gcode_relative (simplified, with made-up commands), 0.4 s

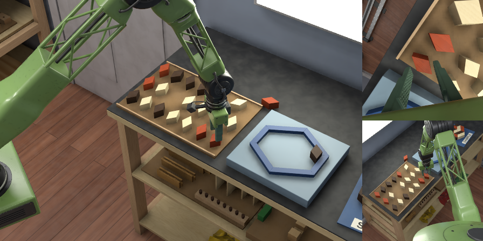R 803 -72 52, 0 0 -100, 21 98 0, 45. Base. Camera 121 -1264 1485, 30 64 -70, 89 -46 -4

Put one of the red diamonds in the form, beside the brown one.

G91 G1 X0.0 Y0.4 Z-11.8
